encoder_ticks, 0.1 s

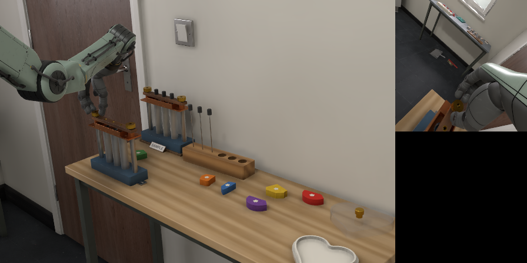R joints -27 41 60 37 -93 -74, 595 406 196, 0 1 -100, -28 96 1, 31, tips 20 31 149, 31 81 150, 8 81 150, -14 48 80. Torso joints 759. Base. Camera -97 -1155 749, 53 77 -36, 81 -58 -5
1739,2520,2730,2466,995,1201,31,20,31,149,31,81,150,8,81,150,-14,48,80,759,0,0,2048

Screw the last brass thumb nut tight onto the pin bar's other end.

1739,2519,2731,2465,995,1203,22,20,36,149,31,76,150,9,76,150,-14,48,80,759,0,0,2048
